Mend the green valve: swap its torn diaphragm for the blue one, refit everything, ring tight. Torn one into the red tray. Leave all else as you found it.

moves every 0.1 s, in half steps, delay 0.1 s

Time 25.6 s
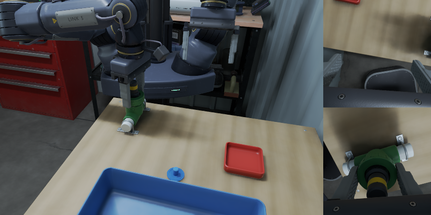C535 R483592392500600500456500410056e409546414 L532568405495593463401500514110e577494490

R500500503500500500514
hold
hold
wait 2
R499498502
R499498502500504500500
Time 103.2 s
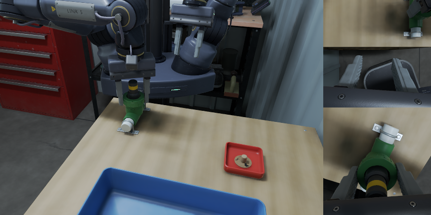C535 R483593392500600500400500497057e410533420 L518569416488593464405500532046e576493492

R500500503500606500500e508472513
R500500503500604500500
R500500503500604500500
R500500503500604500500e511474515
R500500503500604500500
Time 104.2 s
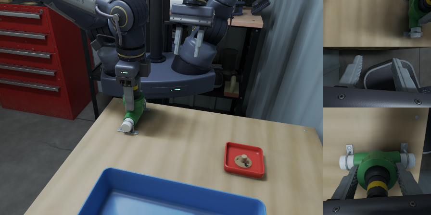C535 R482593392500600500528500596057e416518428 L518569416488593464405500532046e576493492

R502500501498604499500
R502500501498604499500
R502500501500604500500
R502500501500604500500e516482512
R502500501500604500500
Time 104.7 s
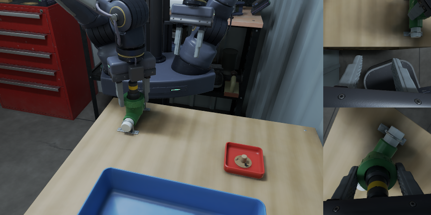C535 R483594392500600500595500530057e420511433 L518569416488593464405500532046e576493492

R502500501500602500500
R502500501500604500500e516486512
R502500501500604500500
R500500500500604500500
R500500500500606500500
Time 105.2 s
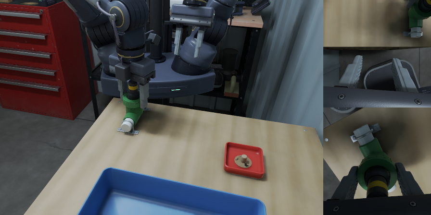C535 R483594392500600500578500437057e425507436 L518569416488593464405500532046e576493492

R499500502500604500500e515488510
R499500502500600500500
R499500502500594500500
R500500503500582500500
R500500503500568500500
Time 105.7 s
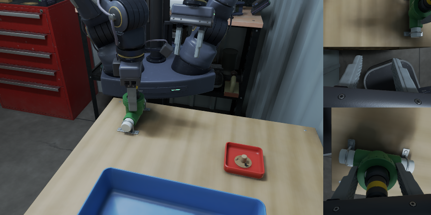C535 R483594392500600500494500400057e430503440 L518569416488593464405500532046e577493492

R500500503500556500500e506498502
R500498503500546500500
R500498503500538500500
R500498503500524500500
hold
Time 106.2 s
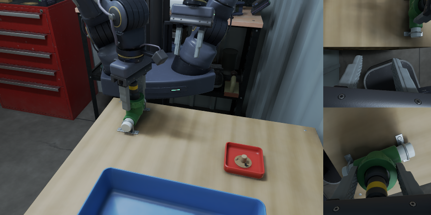C535 R483594392500600500447500415057e432502441 L518569415488593464405500532046e577493492

hold
R498498503500502500528
hold
hold
hold
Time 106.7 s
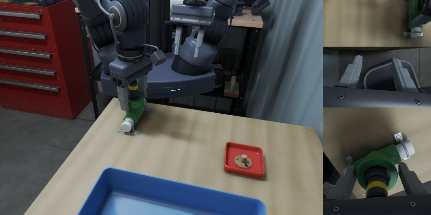C535 R483594392500600500443500418073e432501441 L518569416488593464405500532046e576493492

hold
hold
R502498501
R502484501
R500466503497500500500
R497442508490496497500
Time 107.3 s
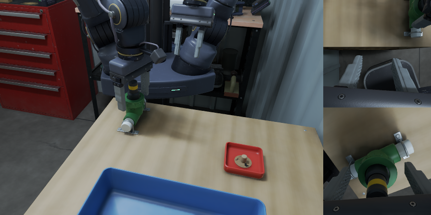C535 R483592392500600500443500418085e432501442 L518569415488593464405500532046e576493492

R494424515479492495500
R488420533471488492500
R482428553470488491500
R476444564471488492500
R475462566473488493500
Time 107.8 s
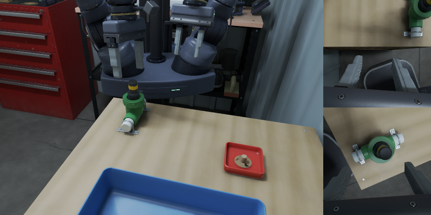C535 R479573400508597478450484415085e424494464 L518569416488593464405500532046e576493492

R480478552479492495500
R487488535488496496500
R496494519494498498500
R500498507498498499500
hold
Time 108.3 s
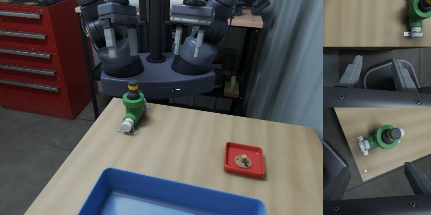C535 R476568411513593465454474415085e417494487 L518569416488593464405500532046e576493492

hold
hold
hold
hold
hold
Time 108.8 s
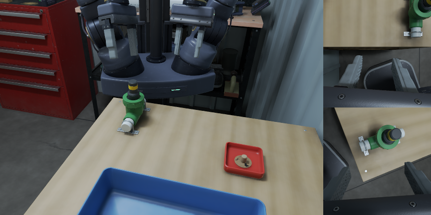C535 R476568410513593465454474415085e417494487 L518569416488593464405500532046e576493492

hold
hold
hold
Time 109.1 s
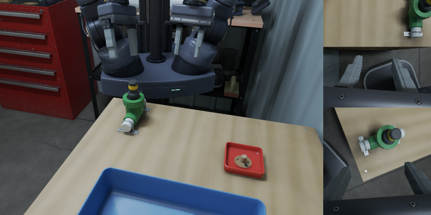C535 R476568410513593465454474415085e417494487 L518569416488593464405500532046e576493492

hold
hold
hold
hold
hold
hold
R499498502
done
